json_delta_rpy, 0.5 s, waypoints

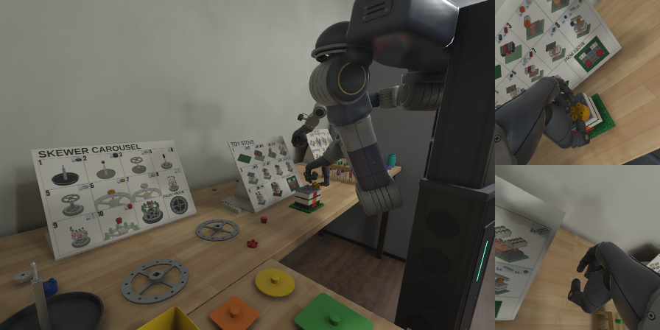R 638 -231 196, 0 0 -100, 100 0 0, 5, tips 18 32 107, 18 62 108, 7 44 74, -10 40 66, -21 39 60. L 355 -65 89, 1 1 -100, -97 -23 -1, 22, tips 17 -22 106, 17 -72 108, 6 -44 70, -10 -40 62, -21 -40 56. Base. Camera -285 678 373, 83 -52 -21, -53 -85 2

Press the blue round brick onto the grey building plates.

{"right": {"position": {"x": 0.1, "y": -0.2, "z": -0.5}, "rotation": {"roll": -0.1, "pitch": -0.2, "yaw": 0.1}, "thumb": {"thumb_x": 0.0, "thumb_y": -0.2, "thumb_z": 0.0}, "index": {"index_x": -0.1, "index_y": -0.6, "index_z": -0.3}, "middle": {"middle_x": 0.0, "middle_y": 0.1, "middle_z": 0.2}, "ring": {"ring_x": 0.0, "ring_y": 0.0, "ring_z": -0.4}, "little": {"little_x": 0.2, "little_y": 0.0, "little_z": 0.0}}, "left": {"position": {"x": 1.1, "y": 1.7, "z": 8.0}, "rotation": {"roll": -0.2, "pitch": 0.5, "yaw": 0.0}, "grip": 0.23, "thumb": {"thumb_x": 0.1, "thumb_y": -0.1, "thumb_z": 0.0}, "index": {"index_x": -0.6, "index_y": 0.6, "index_z": -0.2}, "middle": {"middle_x": 0.0, "middle_y": 0.2, "middle_z": 3.5}, "ring": {"ring_x": 0.0, "ring_y": 0.0, "ring_z": 3.8}, "little": {"little_x": -0.3, "little_y": 0.1, "little_z": 2.5}}, "base": {"forward": -0.2, "left": 0.1, "turn_left": 0.0}}
